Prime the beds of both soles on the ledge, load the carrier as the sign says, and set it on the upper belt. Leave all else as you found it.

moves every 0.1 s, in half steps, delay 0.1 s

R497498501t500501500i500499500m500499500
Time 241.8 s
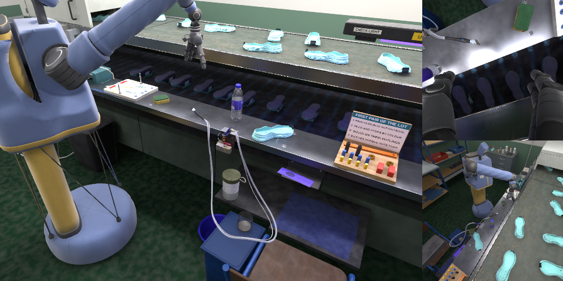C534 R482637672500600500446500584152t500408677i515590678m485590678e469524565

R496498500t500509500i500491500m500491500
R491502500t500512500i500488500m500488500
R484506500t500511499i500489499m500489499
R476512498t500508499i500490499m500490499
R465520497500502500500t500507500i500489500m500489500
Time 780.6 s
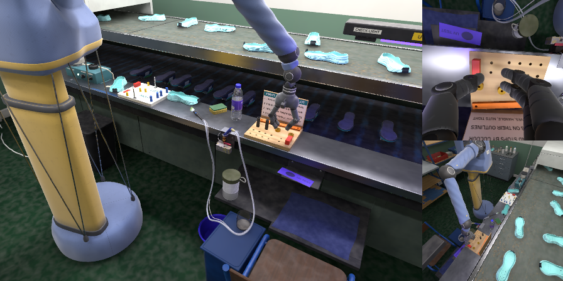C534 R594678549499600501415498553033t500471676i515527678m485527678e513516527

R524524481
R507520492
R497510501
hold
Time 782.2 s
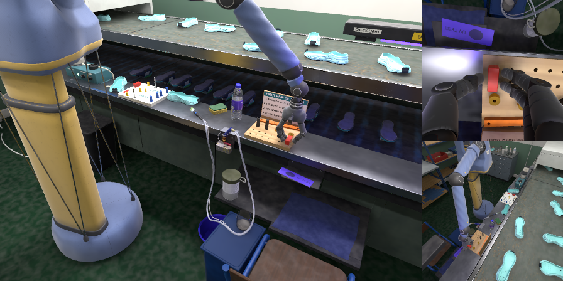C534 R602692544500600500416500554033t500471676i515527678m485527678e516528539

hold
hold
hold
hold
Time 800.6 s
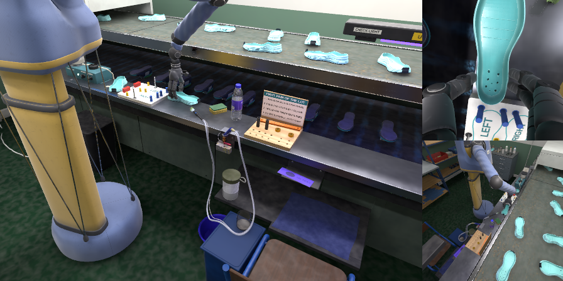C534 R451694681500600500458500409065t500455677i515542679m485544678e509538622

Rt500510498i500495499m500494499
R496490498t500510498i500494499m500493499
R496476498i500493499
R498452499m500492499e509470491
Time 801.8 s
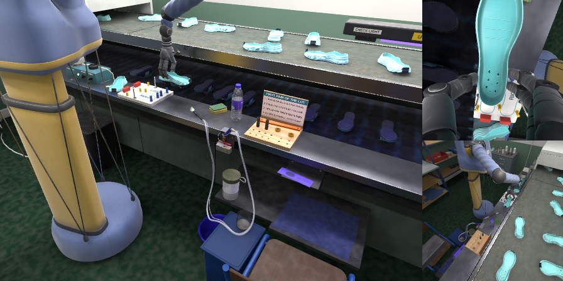C534 R435662690500600501455500411058t500460676i515539678m485541678e507523630

R377502563500508500500e427526613
R382500559500508500500e425522605
R388500555500506500500e426520594
R405510549500506500500t500508499i500493499m500493500e433522577
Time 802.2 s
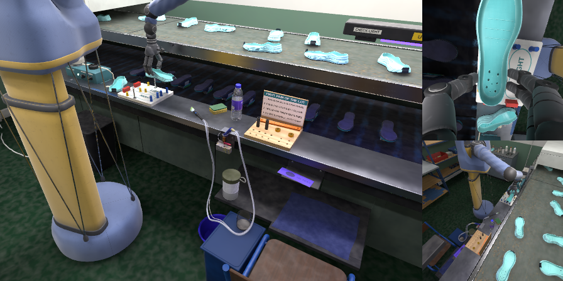C534 R410663704500600500450500414056t500460676i515538678m485540677e492527656

R425528537e443530558
R451538523502504501500
R475544512
R492538502
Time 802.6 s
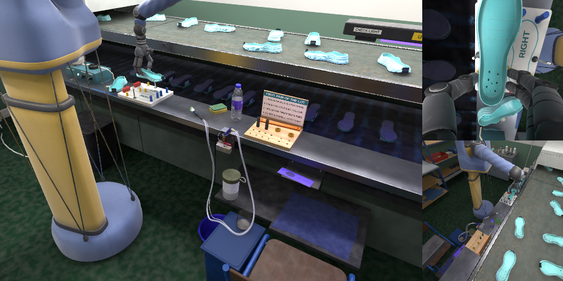C534 R394668712500600500447500415055t500461676i515538678m485539678e479533670

R498526499
R497512496
hold
Rt500509499i500493499m500493499
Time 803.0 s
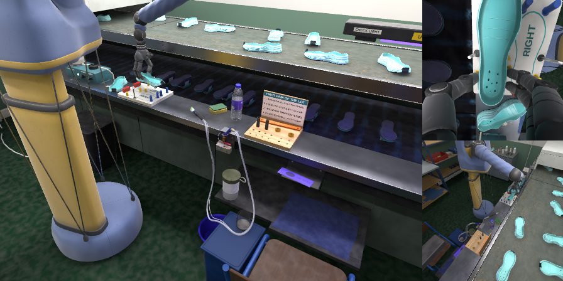C534 R393675713500600500447500415054t500461676i515537678m485539678e477537670

hold
hold
R498498499
hold
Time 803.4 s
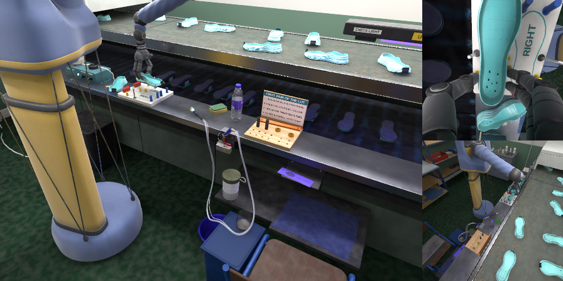C534 R393675713500600500447500415054t500462677i515537678m485538678e477537670

hold
hold
R499502502498500495500
R498510504498500492500
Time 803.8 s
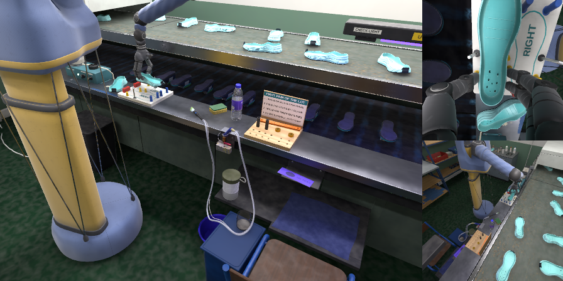C534 R393675713500600500447500415053t500462677i515537678m485538678e477537670

R497518505497498494500
R496522503497498496500
R497516501499500497500
R499508497
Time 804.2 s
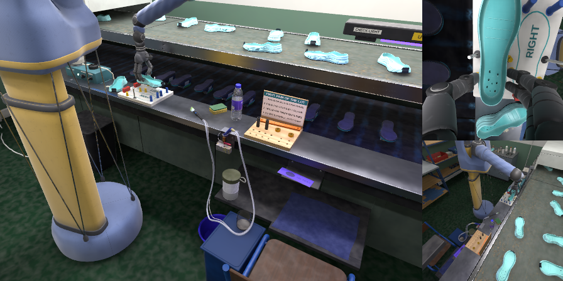C534 R393679714504600498447500415053t500462677i515537678m485538678e473539673

R499502497
hold
hold
hold
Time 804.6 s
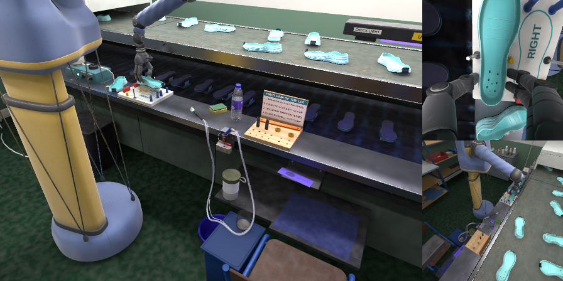C534 R394680714504600498447501415053t500462677i515537678m485538678e473540673

hold
R496500498502500501500
R496504498503500506500
R499508497503500506500
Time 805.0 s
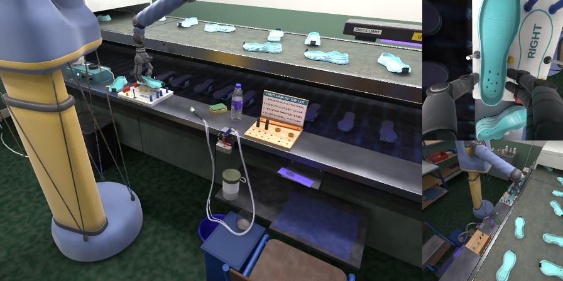C534 R393680714504600499447501415053t500462677i515537678m485538678e473541673

R501508498
R498508499
R496508498e497506501
R496510498e497506501
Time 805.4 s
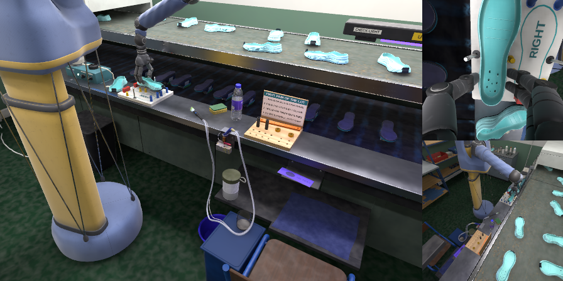C534 R394683714501600500447501415053t500462677i515537678m485538678e475543671

R498508499e500502500
R498508499
R498508499
R498510499
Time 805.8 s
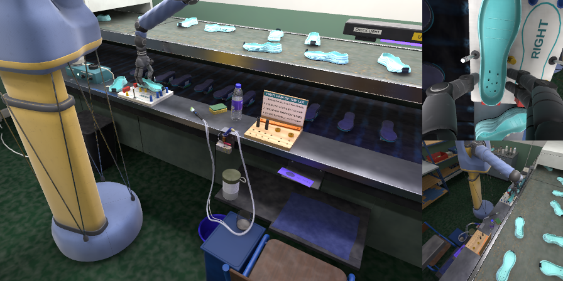C534 R394685714501600500447501415053t500462677i515537678m485538678e474543671

R498510499
R496508498
R496506498
R496506498
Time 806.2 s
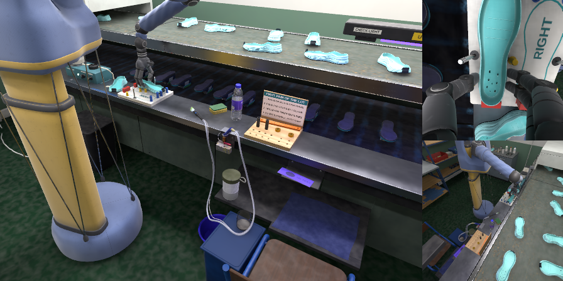C534 R394688714501600500447501415053t500462677i515537678m485538678e474545671

R498506499
R498502499
R498498499
hold
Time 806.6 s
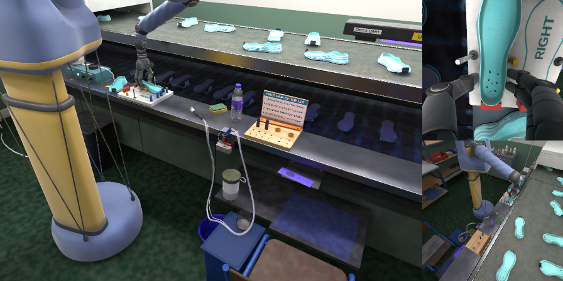C534 R393689714501600500447500415052t500462677i515537678m485538678e473546671

hold
hold
hold
hold
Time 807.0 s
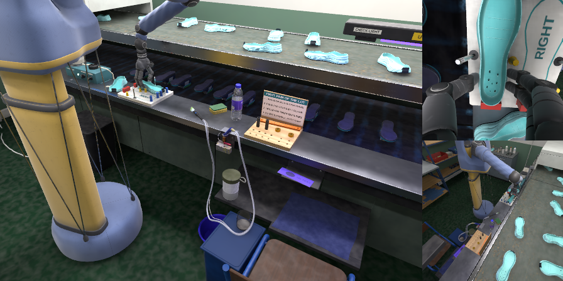C534 R393689714501600500447500415052t500462677i515537678m485538678e473546671

R497500496t500506498i500496499m500495499
Rt500502500i500499500m500498500
Rt500499500i500501500m500501500
R498500499t500498500i500502500m500503500
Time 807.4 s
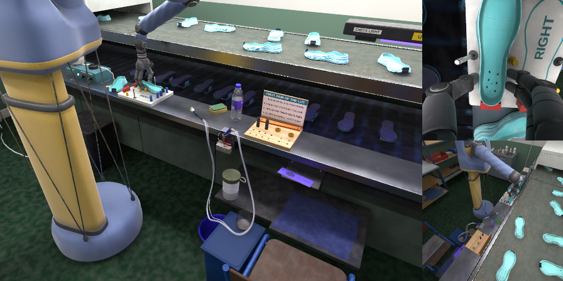C534 R393689714501600500447501415053t500462677i515537678m485538678e473546671

Rt500497500i500504500m500504500
Rt500496500i500505500m500504500
Rt500487500i500512500m500512500
Rt500484500i500514500m500519500
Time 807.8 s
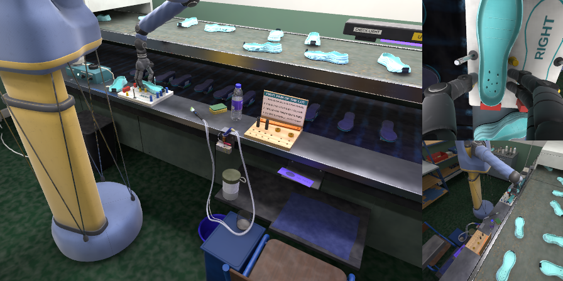C534 R393689714501600500447501415060t500458677i515540678m485542678e473546671

Rt500488500m500514500
Rt500495500m500505500
R498496499m500499500
R498486499i500502500m500498500
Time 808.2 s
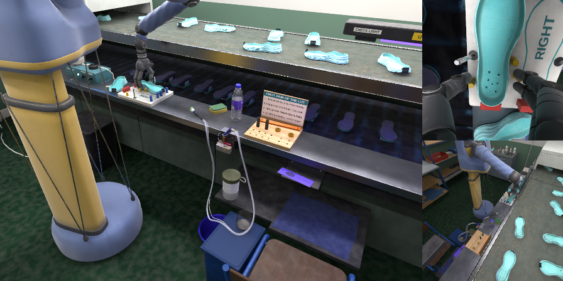C534 R393689714501600500447501415088t500444677i515553678m485557678e473546671

R496470498i500503500m500498500
R496442498i500501500
R494422499500496500500
R476422510500476500500
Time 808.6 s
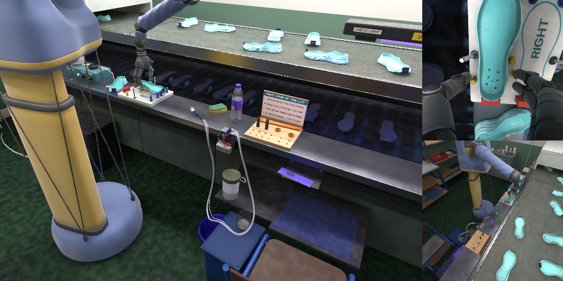C534 R393683714501600500447501415088t500444677i515555678m485555678e475543671

R456438522500452500500e474452536
R440464531498436499500e452464551
R436488534498430499500e442480553
R434502533500428500500e438486551
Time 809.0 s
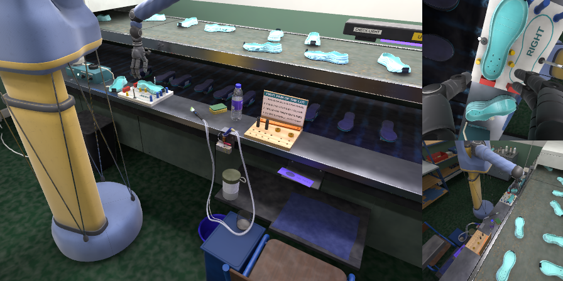C534 R386671718500600501474501403088t500444677i515555678m485555678e470533677

R435502531500428500500
R435500531500428500500
R434502533502428501500
R434504533502428501500
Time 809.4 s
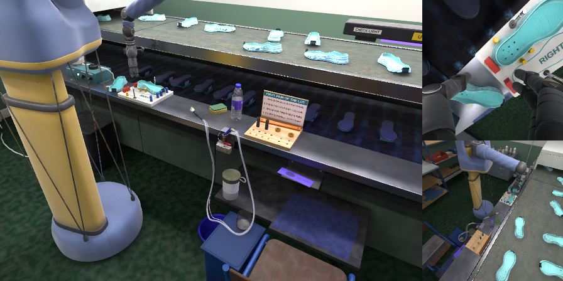C534 R373671725500600500527500404088t500444677i515555678m485555678e456530688

R434504533500428500500
R434504533500428500500e426486540
R434506533502428501500e422482539
R434508533502428501500
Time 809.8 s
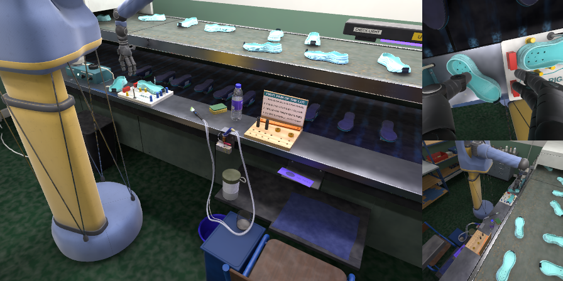C534 R359673733500600500572500431088t500444677i515555678m485555678e441527697

R435508531500430500500
R441506529500434500500
R446510528502440501500
R460526519502456501500e455526512
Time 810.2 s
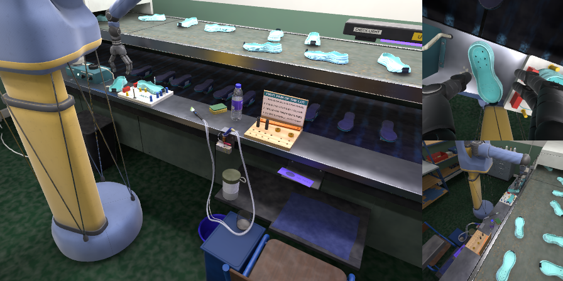C534 R346675740500600499597500475088t500444677i515555678m485555678e424524705

R471538512500470500500e477554501
R485536503e488552498
R495524502502496501500
R500510500
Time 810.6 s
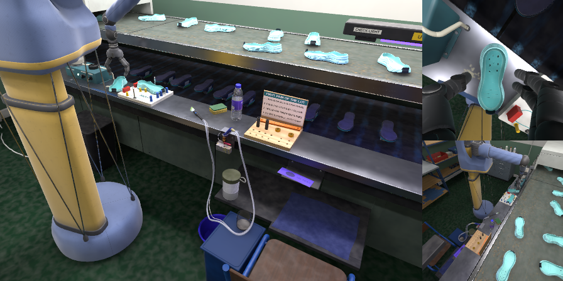C534 R340682743500600499600500499088t500444677i515555678m485555678e417530706

R499502497
hold
hold
R498512499
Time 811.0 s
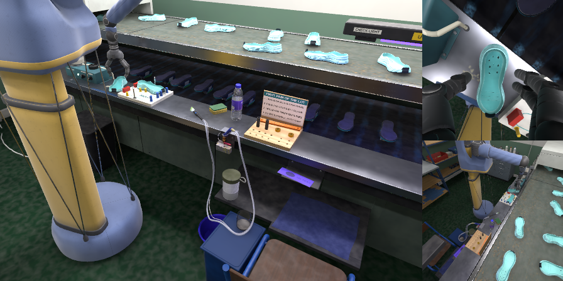C534 R340683743500600500600500500088t500444677i515555678m485555678e418532706

R497526501500502500500
R497538501500504500500
R496540503501504498500
R497534501
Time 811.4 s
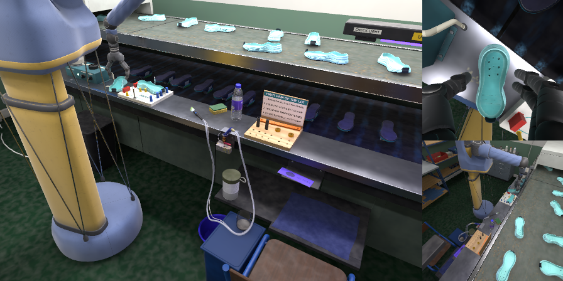C534 R340688744500600500600500498088t500444677i515555678m485555678e416536706

R496522500500502500500
R498508499
hold
hold
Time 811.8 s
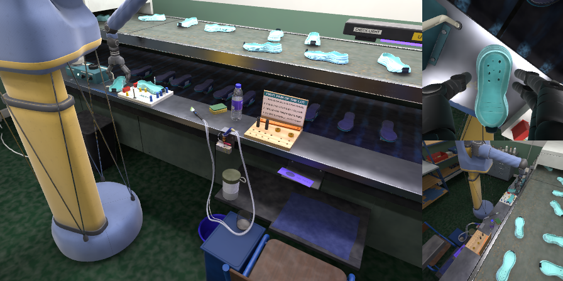C534 R340694744500600499600500497088t500444677i515555678m485555678e415540705

hold
Rt500504500i500495500m500495500
hold
Rt500504500i500495500m500495500
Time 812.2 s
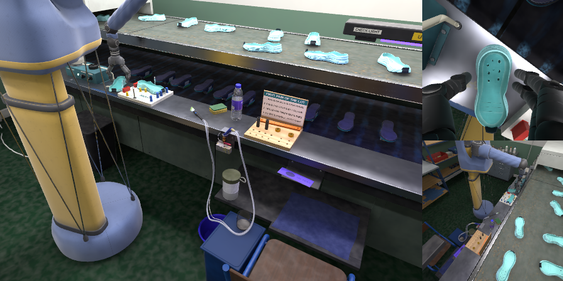C534 R340694744500600500600500497087t500444677i515554678m485554678e415540705

Rt500504500i500495500m500495500
Rt500504500i500495500m500495500
Rt500504500i500495500m500495500
Rt500505500i500495500m500495500
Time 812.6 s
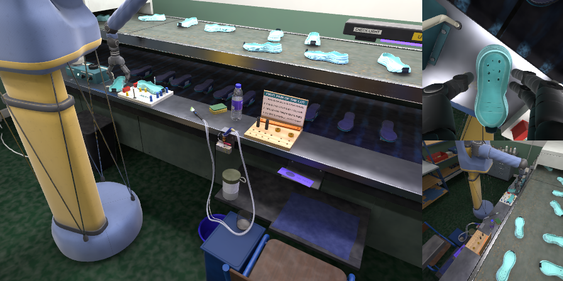C534 R340694744500600500600500497075t500450677i515547678m485547678e415540705

Rt500505500i500495500m500495500
Rt500505500i500495500m500495500
Rt500501500i500499500m500495500
Rm500495500
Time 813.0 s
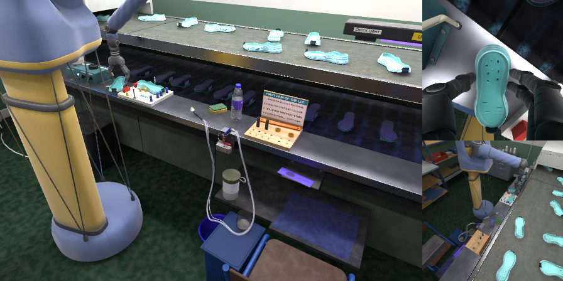C534 R340694744500600500600500497066t500454677i515543678m485542678e415540705

Rt500503499i500498499m500499499
Rt500507499i500495499m500497499
Rt500510498i500494499m500495499
R498492499i500494499m500494499
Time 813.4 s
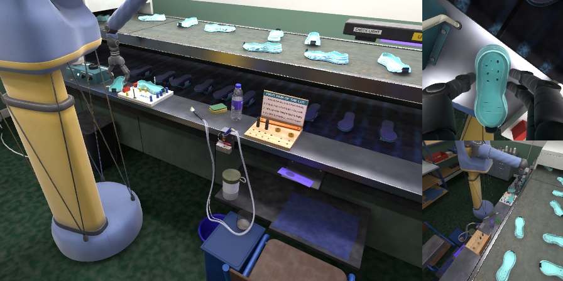C534 R340694744500600500600500497064t500455677i515543678m485541678e415540705

R498480499t500509499i500493500m500493499
R498460499i500492499
R498436499m500493499
R497408501t500508499m500493499
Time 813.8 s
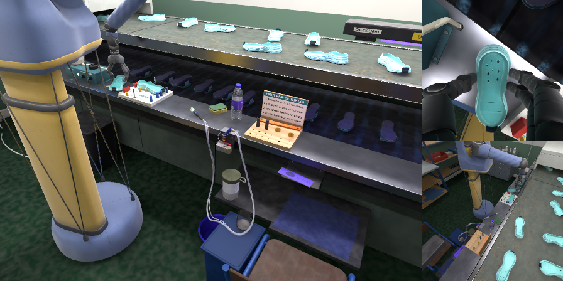C534 R340690744500600500600500497061t500457676i515542678m485540678e416537706

R499388497
R512390482500490500500
R534412455498474499500t500509499i500493500m500493499
R555446428498458499500
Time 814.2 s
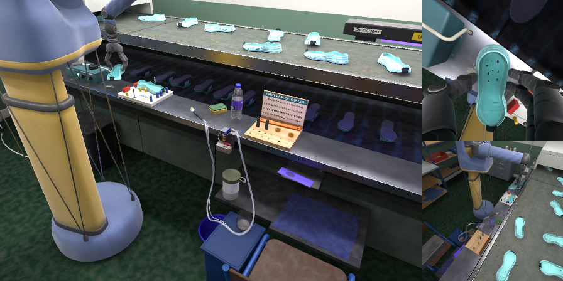C534 R341670743500600501600500499059t500458677i515541678m485538678e422522706

R569476410498448499500
R577496401498444499500e567464473
R578500399498442499500e569466469
R577500401498442499500e565470469
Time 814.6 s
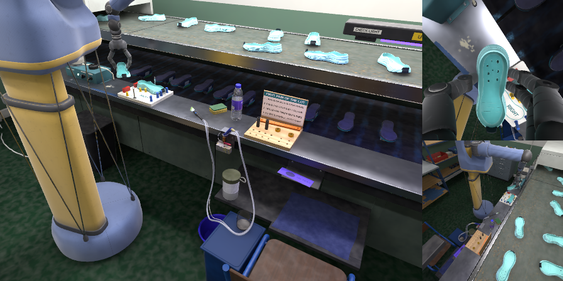C534 R354663725500600501594500534057t500459677i515540678m485538678e436511701

R574500401498442499500e566476465
R569500410500446500500t500509498i500492498m500492498e581500455
R563506413498452499500e587528449
R553514431498462499500e568526459
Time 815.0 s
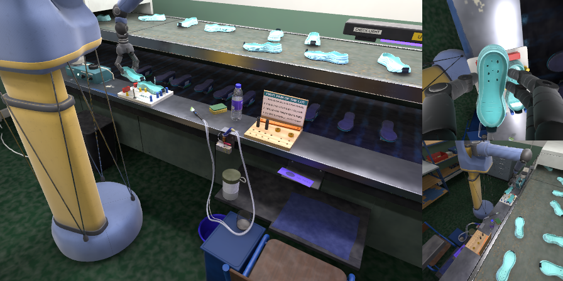C534 R370663705500600501572499569056t500460677i515539678m485537678e451507693

R538532450498472499500
R521540470498482499500
R504546484
R499532497
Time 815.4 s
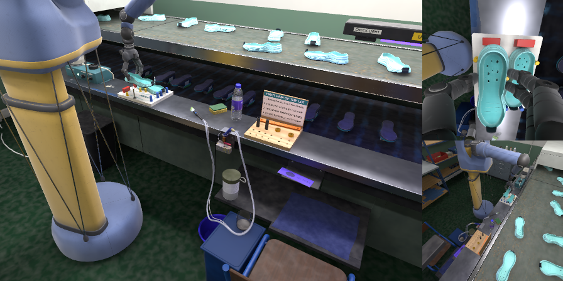C534 R379670693500600500555500584055t500460676i515538678m485536678e460513687

R499522497
R498510499500500500500
hold
R496498498
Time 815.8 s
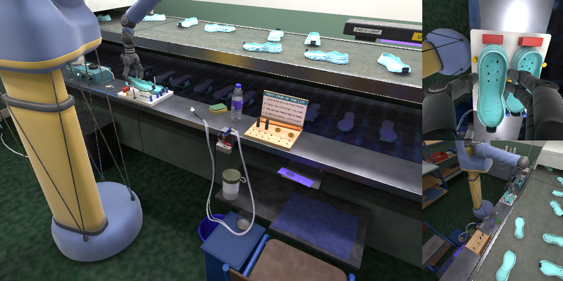C534 R380675693500600500554500584054t500460676i515538677m485536677e460517687

hold
hold
hold
hold
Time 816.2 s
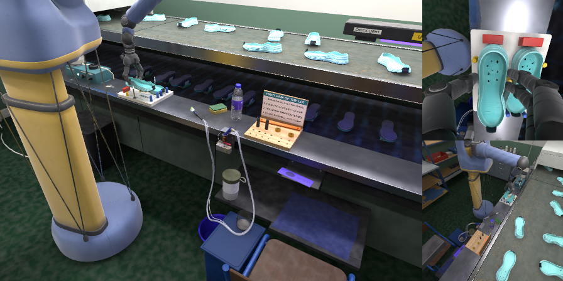C534 R380675693500600500554500584054t500460676i515538677m485536677e460517687

hold
R496502495
R494508494
R494516494
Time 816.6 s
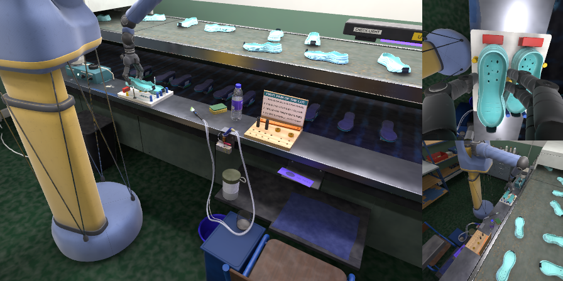C534 R379676693500600500554500584054t500461676i515538677m485536677e460518687

R493520496
R495516497
R497508501
R500502500
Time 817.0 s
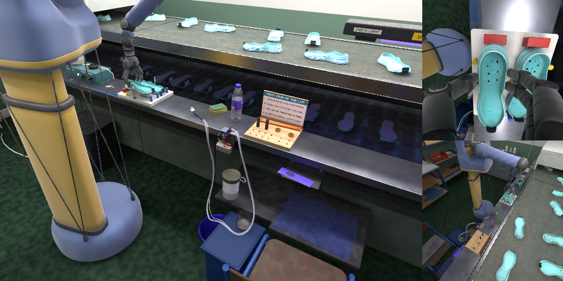C534 R378680692500600500554500584054t500461676i515538677m485536677e459521688

R498500499
hold
hold
hold
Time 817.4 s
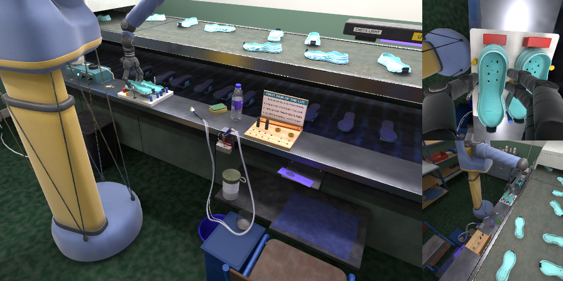C534 R379681692500600500554500584054t500461676i515538677m485536677e459522688

R499500497
R499502497502500501500
R499506497
R499508497
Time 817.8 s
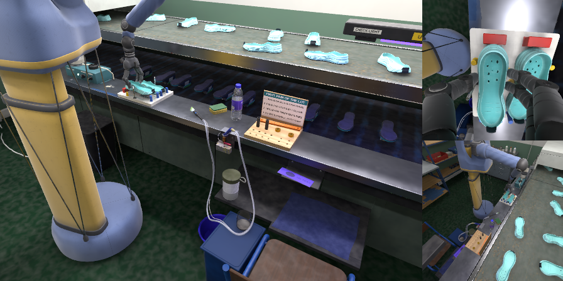C534 R379681692500600500554500584054t500461676i515538677m485536677e459522687

R497510496
R496510498
R498508499
R498508499
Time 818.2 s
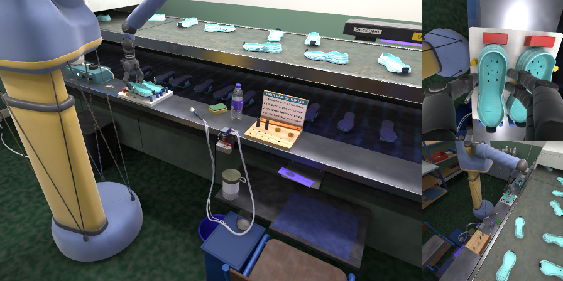C534 R379684692499600501554500584054t500461676i515538677m485536677e459525687

R498508499
R498510499
R498510499
R496508498
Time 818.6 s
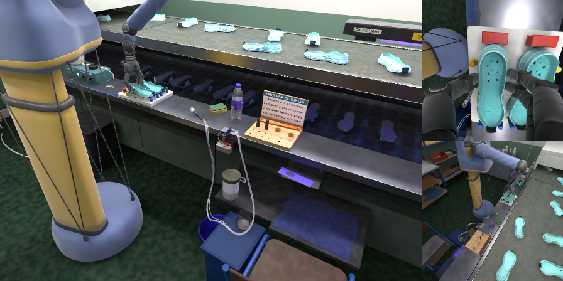C534 R379686692499600501554500584054t500461676i515538677m485536677e459526687

R496508498
R498508499
R498506499e497506501
R498504499e496502503
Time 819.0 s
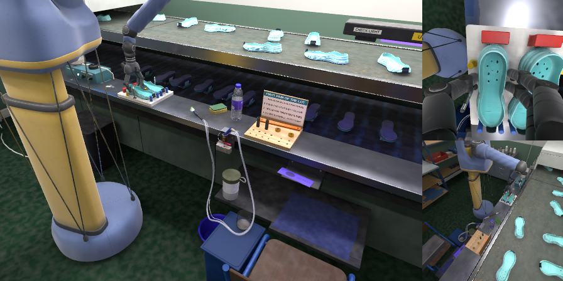C534 R379688692499600501554500584054t500461676i515538677m485536677e459528687

R498502499
hold
hold
hold
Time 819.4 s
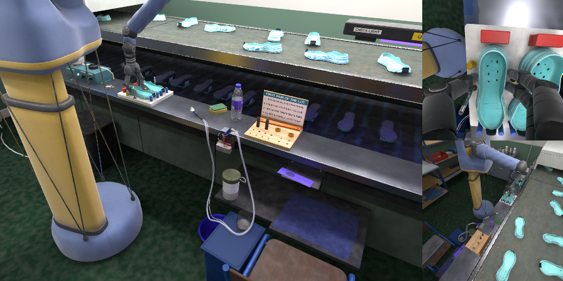C534 R379689692499600501554500584054t500461676i515538677m485536677e458528688

hold
hold
hold
hold
